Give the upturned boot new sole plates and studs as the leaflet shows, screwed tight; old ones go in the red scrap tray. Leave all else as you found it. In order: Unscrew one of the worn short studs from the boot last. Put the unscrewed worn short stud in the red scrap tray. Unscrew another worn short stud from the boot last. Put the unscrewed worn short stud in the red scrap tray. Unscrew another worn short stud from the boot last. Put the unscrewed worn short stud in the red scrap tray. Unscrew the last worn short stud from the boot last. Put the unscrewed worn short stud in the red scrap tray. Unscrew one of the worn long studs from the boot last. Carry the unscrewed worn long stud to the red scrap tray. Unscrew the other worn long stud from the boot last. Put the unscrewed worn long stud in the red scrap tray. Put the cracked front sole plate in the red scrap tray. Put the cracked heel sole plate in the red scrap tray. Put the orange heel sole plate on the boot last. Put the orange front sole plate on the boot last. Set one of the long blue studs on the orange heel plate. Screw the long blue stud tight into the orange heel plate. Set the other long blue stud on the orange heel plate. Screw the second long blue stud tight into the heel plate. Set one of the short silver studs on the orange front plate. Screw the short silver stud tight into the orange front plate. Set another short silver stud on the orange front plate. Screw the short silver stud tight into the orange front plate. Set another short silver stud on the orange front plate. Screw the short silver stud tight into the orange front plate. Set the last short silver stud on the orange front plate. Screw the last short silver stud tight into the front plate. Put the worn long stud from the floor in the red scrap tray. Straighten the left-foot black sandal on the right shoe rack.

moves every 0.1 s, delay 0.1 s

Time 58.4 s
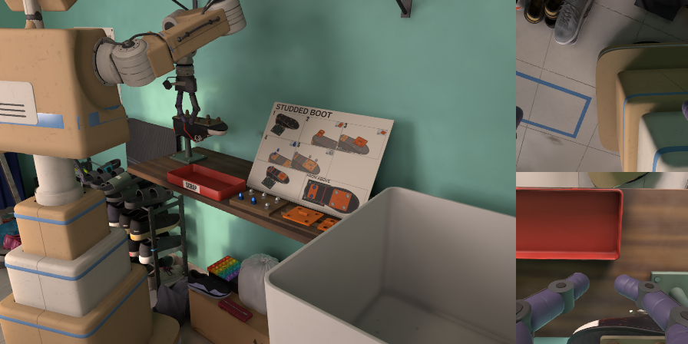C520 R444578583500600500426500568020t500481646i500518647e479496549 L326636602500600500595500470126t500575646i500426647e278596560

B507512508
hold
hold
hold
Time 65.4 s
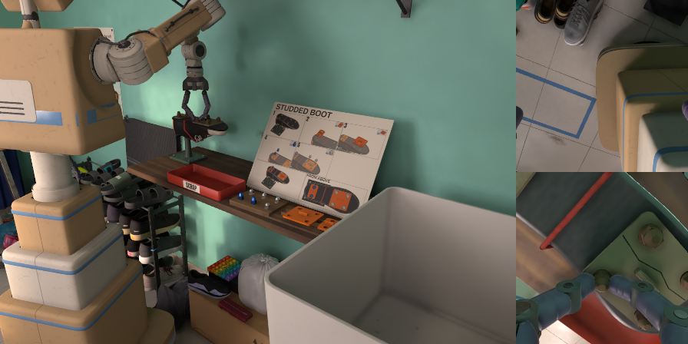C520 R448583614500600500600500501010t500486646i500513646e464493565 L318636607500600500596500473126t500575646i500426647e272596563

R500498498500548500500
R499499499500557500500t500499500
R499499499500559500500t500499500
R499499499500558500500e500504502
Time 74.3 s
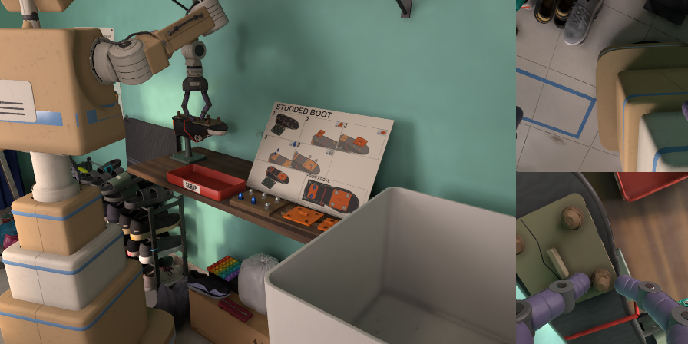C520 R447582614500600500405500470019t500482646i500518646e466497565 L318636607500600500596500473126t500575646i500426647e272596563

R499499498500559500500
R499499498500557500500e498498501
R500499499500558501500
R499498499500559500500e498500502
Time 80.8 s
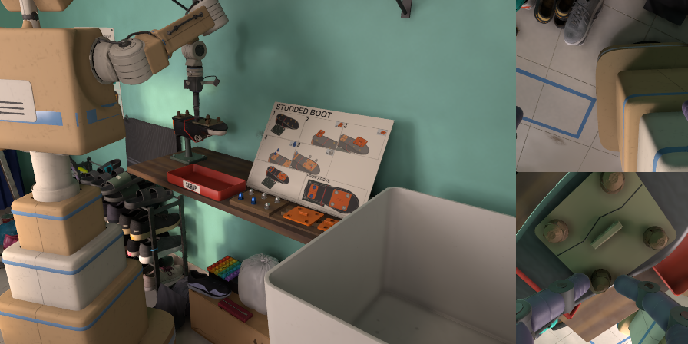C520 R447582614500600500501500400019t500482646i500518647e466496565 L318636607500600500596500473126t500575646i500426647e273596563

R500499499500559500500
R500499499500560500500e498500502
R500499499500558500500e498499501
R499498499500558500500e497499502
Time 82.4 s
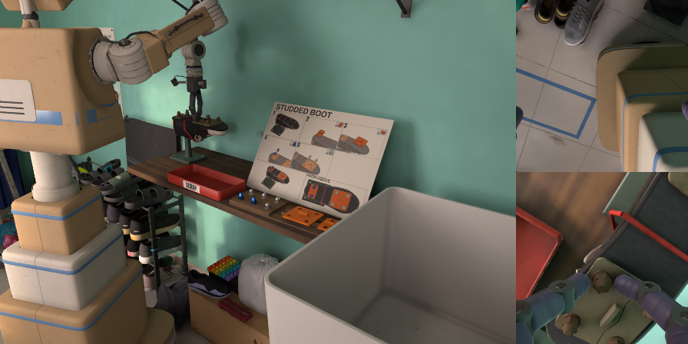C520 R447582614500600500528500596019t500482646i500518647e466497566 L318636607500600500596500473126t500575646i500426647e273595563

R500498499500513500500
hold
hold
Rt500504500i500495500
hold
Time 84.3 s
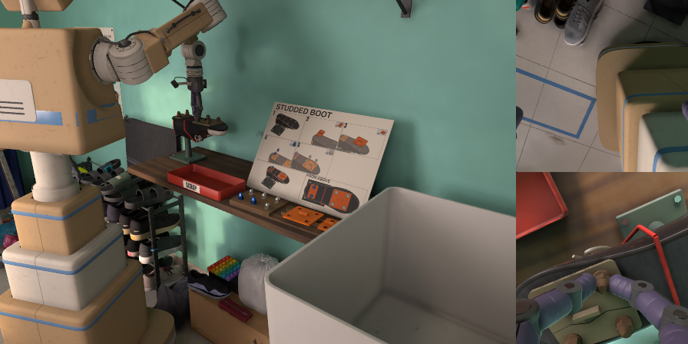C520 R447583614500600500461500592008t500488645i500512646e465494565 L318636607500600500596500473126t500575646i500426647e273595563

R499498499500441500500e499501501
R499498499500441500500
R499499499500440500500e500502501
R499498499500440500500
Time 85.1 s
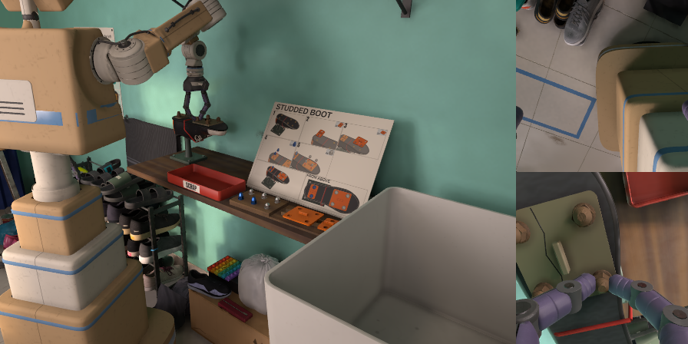C520 R447582614499600500422499437008t500488645i500512646e464493565 L318636607500600500596500473126t500575646i500426647e272596563

R499498498500440500500e499502502
R499499499500441499500
R499499499500442500500e499502502
R499498498500439500500
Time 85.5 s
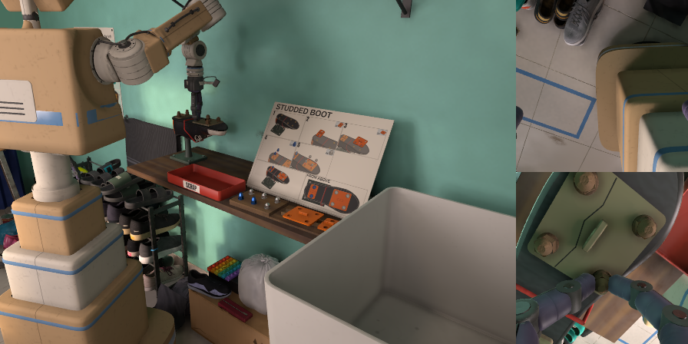C520 R447582614499600500487500401008t500487646i500512646e464493565 L318636607500600500596500473126t500575646i500426647e272596563

R499499499500440500500e500502501
R499499499501441500500
R499498498501441500500e500502501
R499498498500440500500
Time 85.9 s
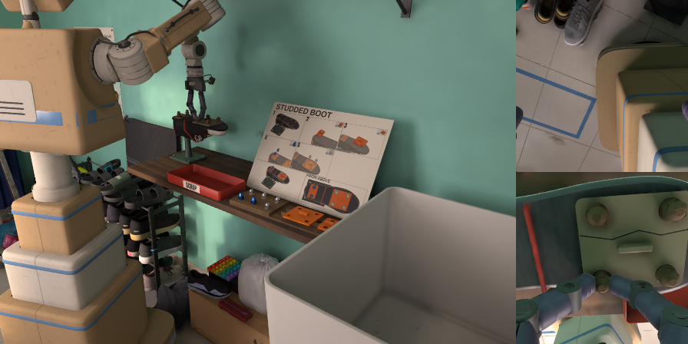C520 R447582614500600499568500427008t500488645i500512646e464492565 L318636607500600500596500473126t500575646i500426647e272596563

R499499499500446500500e500503502
R499499498500466500500
R499499498500486500500
hold
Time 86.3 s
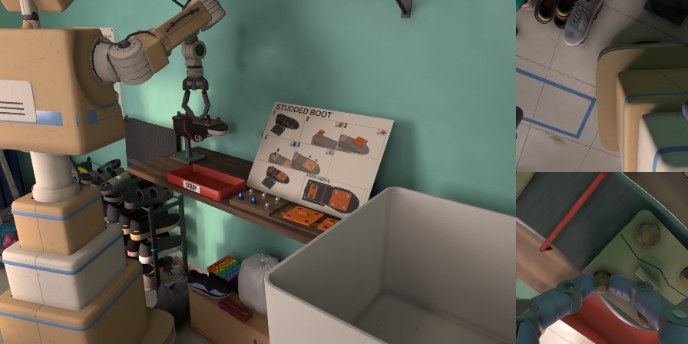C520 R447582614500600500600500501008t500488645i500512646e464493565 L318636607500600500596500473126t500575646i500426647e272596563

hold
Rt500514493i500479490
R499499498500502500500t500505498i500493497
R499498498500505500500t500499500i500501500
R499498498500511500500t500497500i500503500
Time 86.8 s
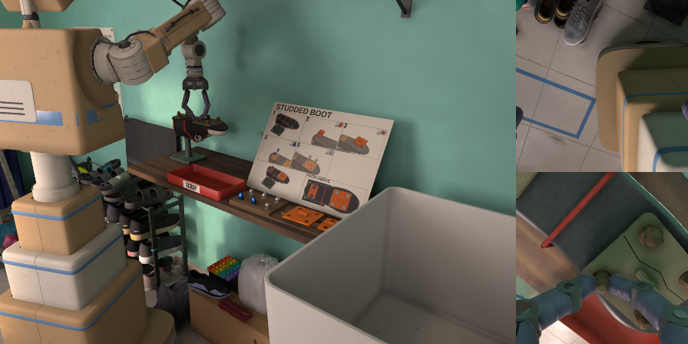C520 R447582614500600500600500504008t500487645i500512646e464493565 L318636607500600500596500473126t500575646i500426647e272596563

R500499499500529500500t500495500i500503500
R500499499500547500500
R500499499500557500500t500499500i500502500
R499498499500558500500t500499500i500502500
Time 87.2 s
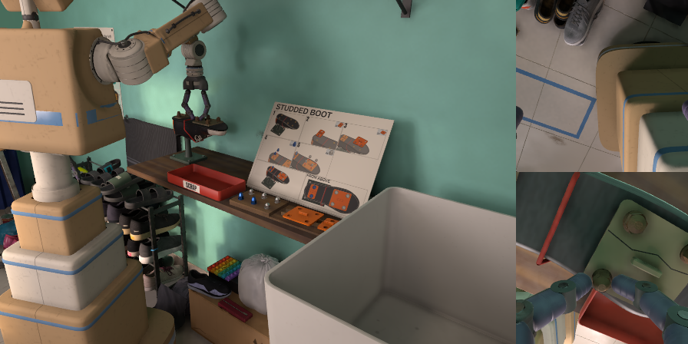C520 R447582614500600500593500463017t500483646i500516647e465495565 L318636607500600500596500473126t500575646i500426647e272596563

R499499499500558500500e499502502
R500499499500558500500
R499498499500558500500e498499501
R500499499500559500500
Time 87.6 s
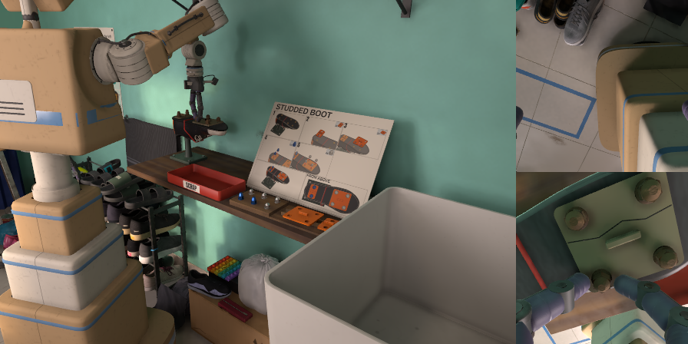C520 R447582614500600500544500410019t500482646i500518647e466497565 L318636607500600500596500473126t500575646i500426647e272596563

R499498499500559500500e498500502
R499499499500558500500e498499502
R499499499500558500500e497497501
R500499498500557500500
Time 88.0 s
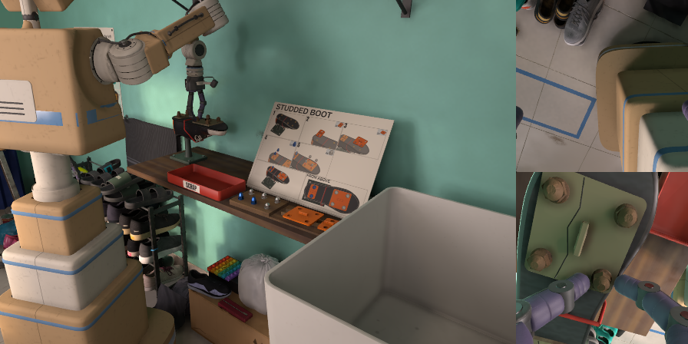C520 R447582614499600500459500409020t500482646i500518647e466496565 L318636607500600500596500473126t500575646i500426647e273595563

R500498499500559500500e498501502
R500498499500560500500
R499499499500559500500e497499502
R499499498500558500500
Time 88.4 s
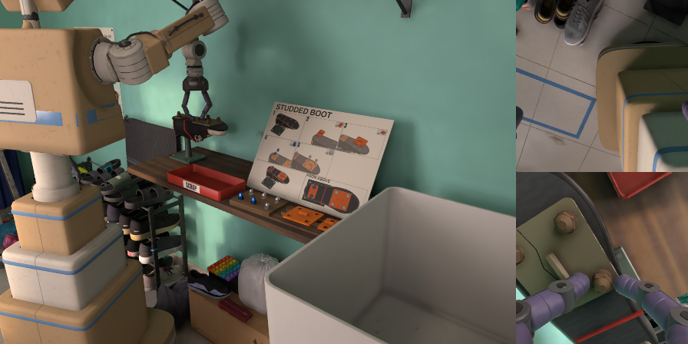C520 R447582614500600500404500471020t500482646i500518647e466497565 L318636607500600500596500473126t500575646i500426647e272596563

R499498499500559500500e498500502
R500499499500559500500e498500502
R499499499500558500500e497499502
R499499498500559500500e498499501
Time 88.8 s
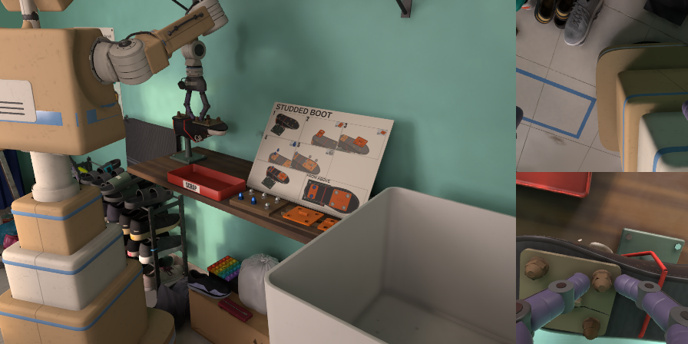C520 R447582614500600500421500562020t500482646i500518647e466496566 L318636607500600500596500473126t500575646i500426647e273596563

R499498499500559500500
R500499499500558500500e499501501
R500499499500559500500
R499498499501554500500
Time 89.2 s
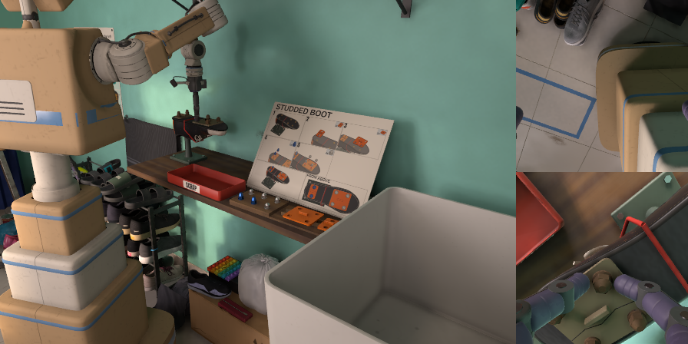C520 R447582614500600500496500600020t500482646i500518647e466497566 L318636607500600500596500473126t500575646i500426647e272596563

R500499499501534500500
R500500498500514500500
hold
R499498499
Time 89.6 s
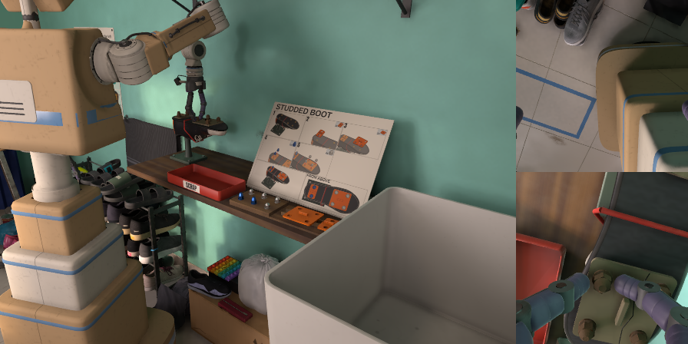C520 R448583614500600500547500588020t500482646i500518647e467499566 L318636607500600500596500473126t500575646i500426647e272596563

Rt500504501i500495500
hold
Rt500505500i500495500
Rt500506500i500494500
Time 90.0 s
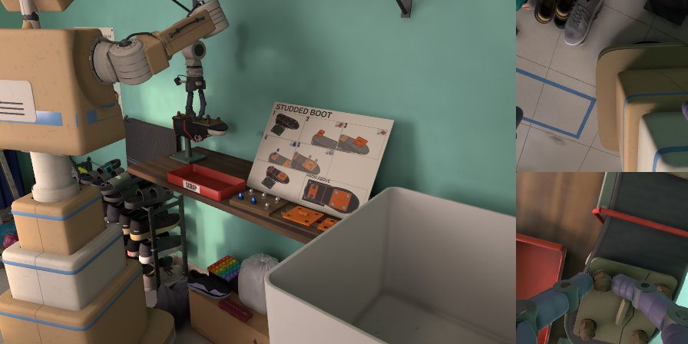C520 R447582614500600500547500588013t500485647i500515647e467499566 L318636607500600500596500473126t500575646i500426647e272596563

Rt500504500i500499500
Rt500507497i500489495
Rt500514493i500478489
Rt500519489i500470483
R499499499500496500500i500472485
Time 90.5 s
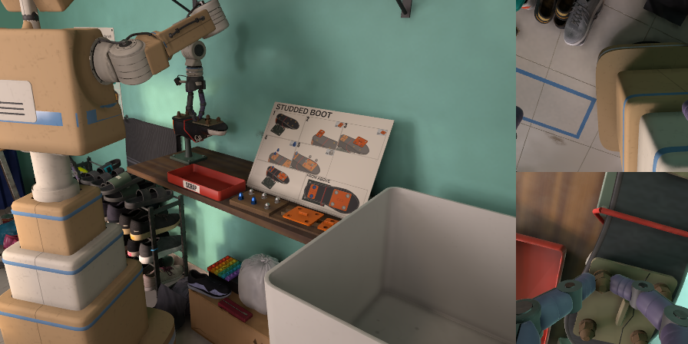C520 R447582614500600500547500588008t500488646i500513647e467499566 L318636607500600500596500473126t500575646i500426647e272596563

R499498499500477500500t500519490i500471485e497494500
R499498499500457500500t500519491
R499498499500446500500
R499498499500444500500e495492499
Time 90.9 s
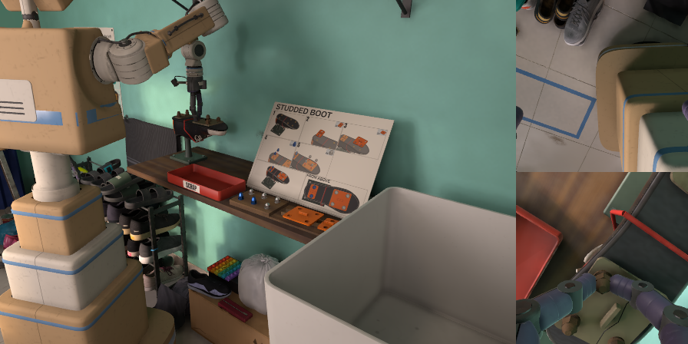C520 R447583614501600500507500600008t500488646i500512646e466497566 L318636607500600500596500473126t500575646i500426647e273595563

R499498499500444500500
R499498499500445500500
R499498499500445500500
R499498499500444500500
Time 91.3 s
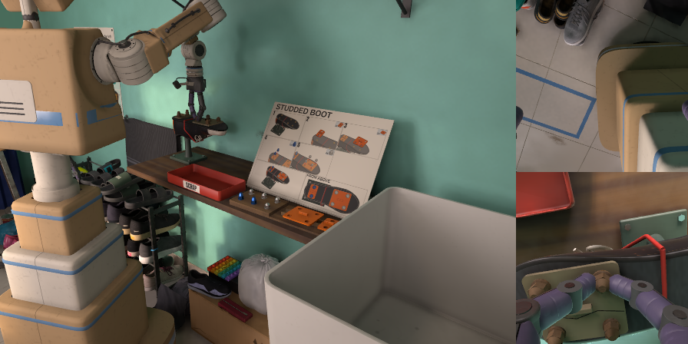C520 R448583614500600500432500573008t500488646i500512646e465494565 L318636607500600500596500473126t500575646i500426647e272596563

R499498499500445500500e500502502
R499498499500445500500
R499498499500444500500e499502502
R499498498500444500500
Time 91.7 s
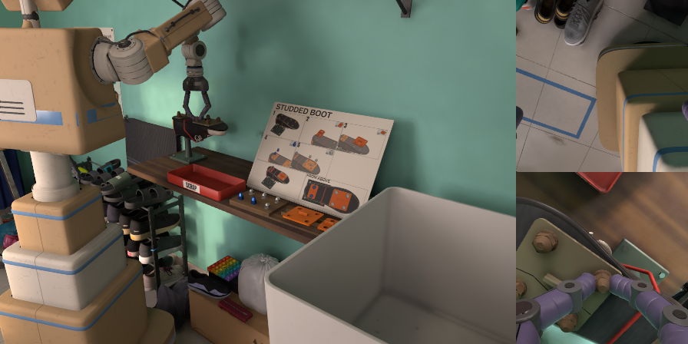C520 R447582614500600500400500502008t500488646i500512646e464493565 L318636607500600500596500473126t500575646i500426647e273595563

R499498498500444500500e499501501
R499498499500446500500
R499498499500445500500e499502502
R499498498501444500500
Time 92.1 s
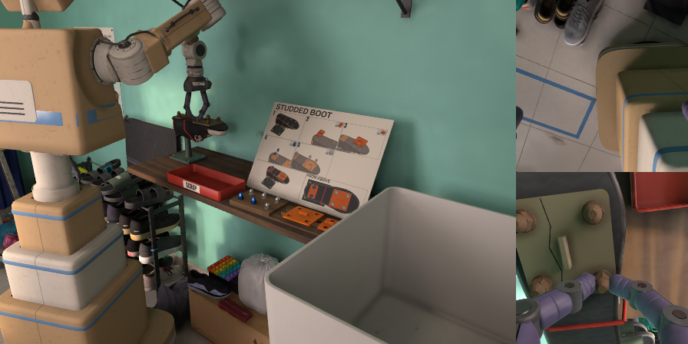C520 R447582614499600500431499428008t500488646i500512646e464493565 L318636607500600500596500473126t500575646i500426647e272596563

R499498498501445500500e499500501
R499498498500445499500e498502503
R499498499500444499500
R499498499500446500500e499502502
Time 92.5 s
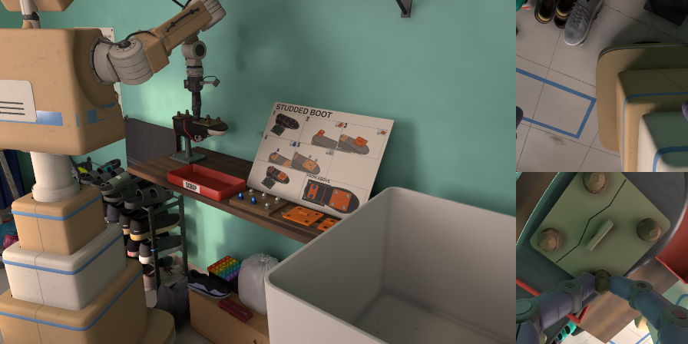C520 R447582614500600500505500400008t500488646i500512646e464493565 L318636607500600500596500473126t500575646i500426647e272596563

R499498499500445500500
R499499499500444500500e499502502
R499498499500445500500
R499498499500449500500e500502501
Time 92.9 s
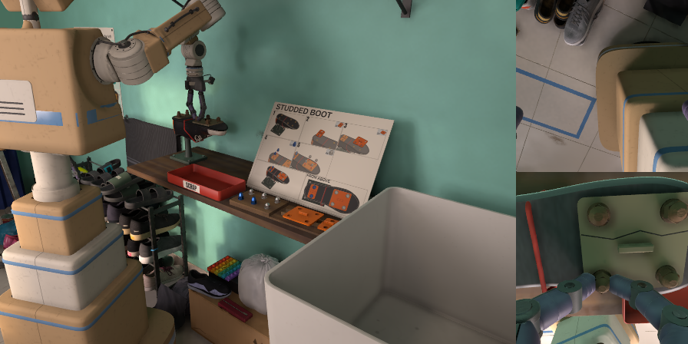C520 R447582614500600500575500434008t500488646i500512646e464493565 L318636607500600500596500473126t500575646i500426647e272596563

R499497499500466500500
R500497499
R500496499
R499495498
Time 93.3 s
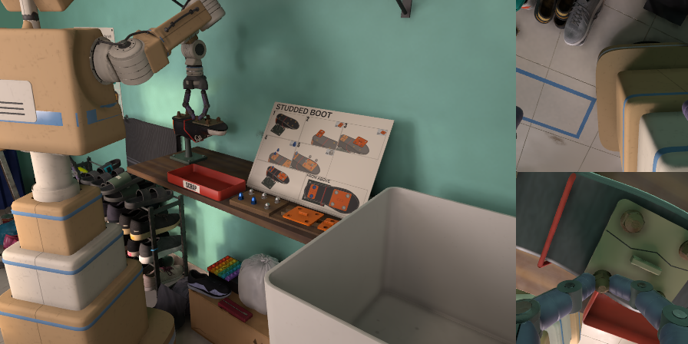C520 R447582614500600499595500469008t500488646i500512646e464493565 L318636607500600500596500473126t500575646i500426647e272596563

hold
R500497499
hold
hold
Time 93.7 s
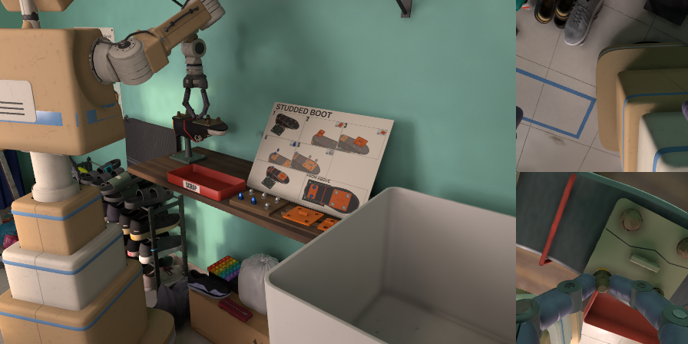C520 R447581614500600499595500469008t500488646i500512646e464492565 L318636607500600500596500473126t500575646i500426647e272596563

R498492492501507500500
R497486485501517500500
R497488477500533500500
R497494471499547500500
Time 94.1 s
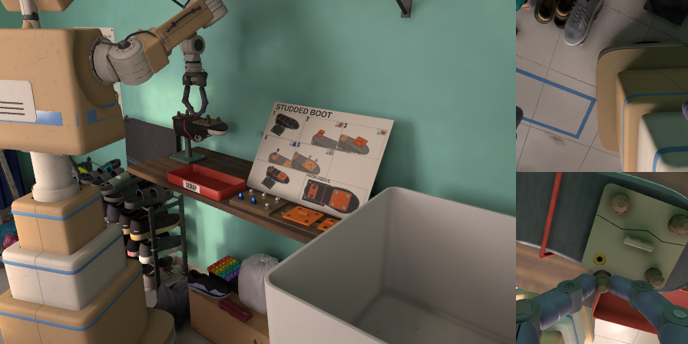C520 R447577610500600501588500453008t500488646i500512646e466491562 L318636607500600500596500473126t500575646i500426647e272596563

R497498469499556500500e515499484
R496499469500557500500e513497483
R496502470500556500500e513502485
R497506470499557501500e514508487
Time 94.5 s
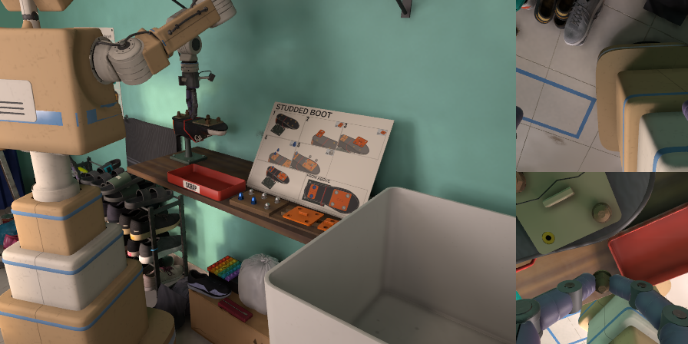C520 R446577599500600501538501407008t500488646i500512646e473491555 L318636607500600500596500473126t500575646i500426647e273595563

R499512474499556501500e513511491
R500518477499557500500
R502523483499557500500
R503525489500557500500
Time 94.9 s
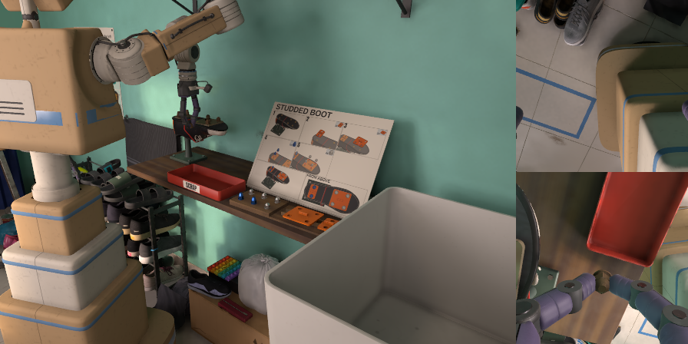C520 R445584587500600500448500415008t500488646i500512646e479495550 L318636607500600500596500473126t500575646i500426647e273595563

R504528493500557501500e506519502
R504528495500556501500
R504528496500557501500
R504528496501557501500
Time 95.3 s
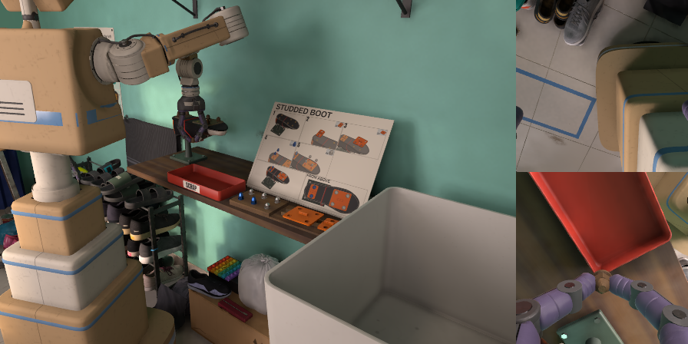C520 R447594585499600500404499471008t500488646i500512646e482503550 L318636607500600500596500473126t500575646i500426647e273596563

R504528496501556501500
R504527496500553501500
R503526497500538500500
R502523498500520500500
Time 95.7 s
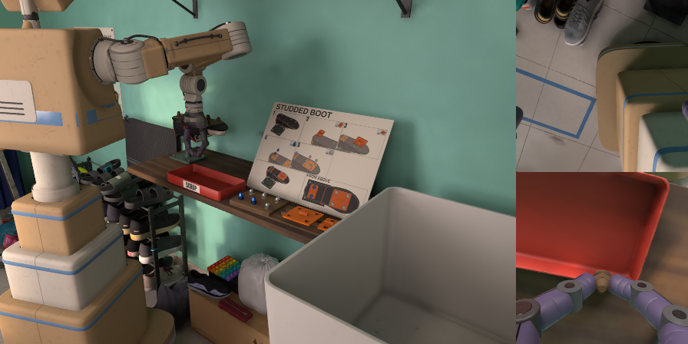C520 R449609583499600501417498556008t500488646i500512646e484513550 L318636607500600500596500473126t500575646i500426647e273596563

R500514498500508500500
hold
R499499499
hold
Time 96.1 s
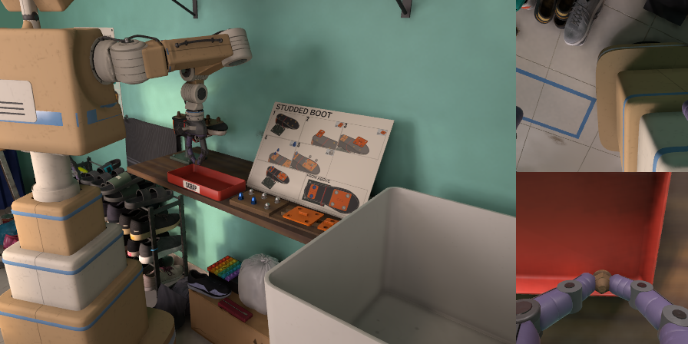C520 R450614583499600501424499565008t500488646i500512646e485518551 L318636607500600500596500473126t500575646i500426647e273596563

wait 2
R499506500500500499500
R499515500
R499519499
R499518499500500499500
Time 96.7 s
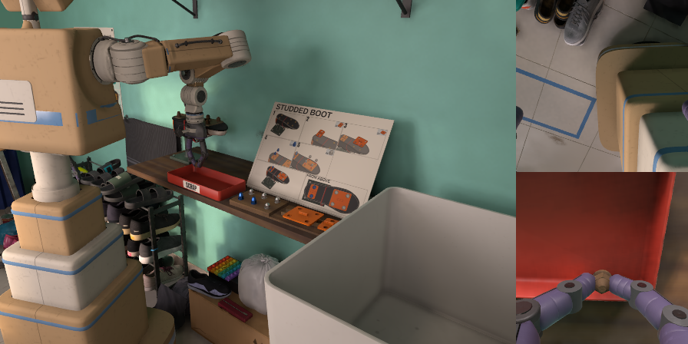C520 R450618583499600501424499565008t500488646i500512646e484520552 L318636607500600500596500473126t500575646i500426647e273596563

R499514499
R499510499
R499504499
hold
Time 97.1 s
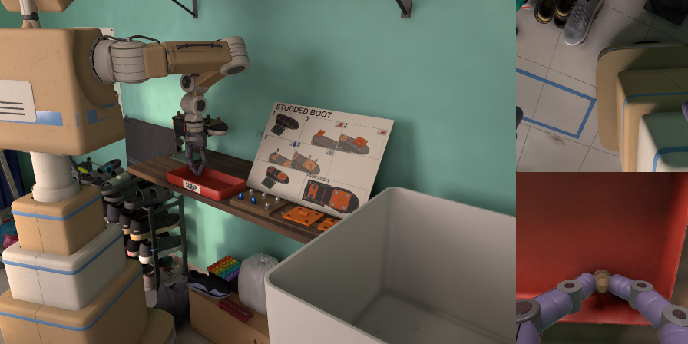C520 R450624583500600500424500565008t500488646i500512646e483524554 L318636607500600500596500473126t500575646i500426647e273596563

hold
Rt500515493i500479490
Rt500505498i500492497
Rt500499500i500501500
Rt500497500i500503500
